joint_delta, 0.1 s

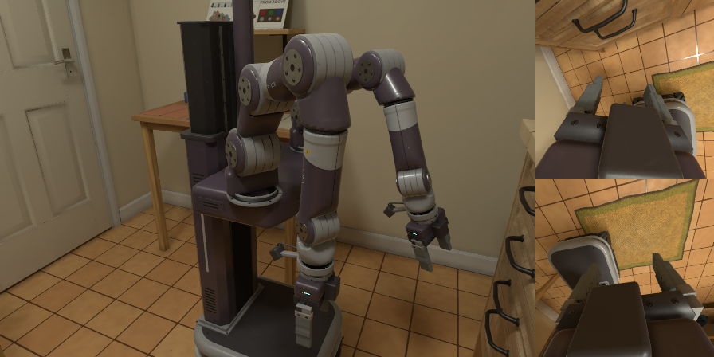R joints 34 25 33 125 0 -4 -34, 259 -322 614, 0 0 -100, 0 -100 0, 94. L joints -34 41 24 93 -60 24 61, 467 10 625, 33 20 -92, -42 -84 -34, 74. Torso joints 489. Base. Camera 437 -875 1167, -41 83 -38, 90 44 -2

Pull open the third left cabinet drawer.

L499488565463353511582497 B500500500
